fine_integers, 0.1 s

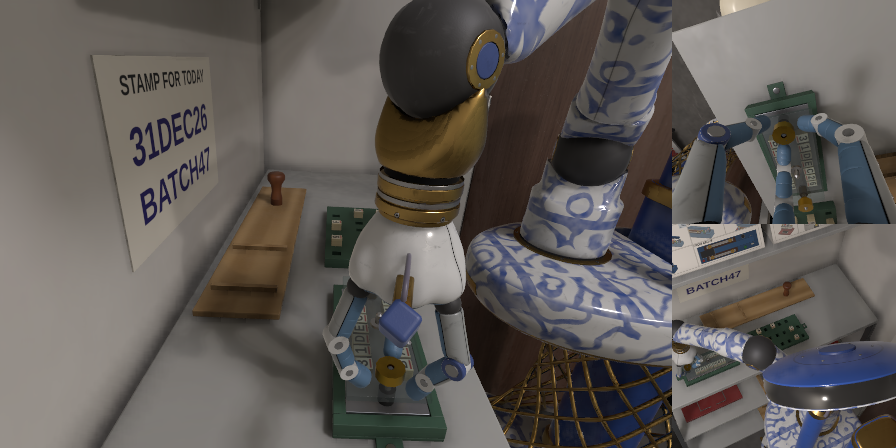R 429 360 60, 1 0 -100, 72 -69 0, 36, tips 0 -26 146, 23 13 146, -22 13 147. Base. Camera 492 611 307, -3 -91 -40, -100 0 5
42856,35965,5996,28887,12344,125,3617,0,-2619,14628,2252,1332,14638,-2242,1297,14682,0,0,0

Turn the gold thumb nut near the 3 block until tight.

42890,35889,5968,24974,19086,120,3613,0,-2626,14625,2254,1363,14625,-2250,1308,14677,8,-8,-3
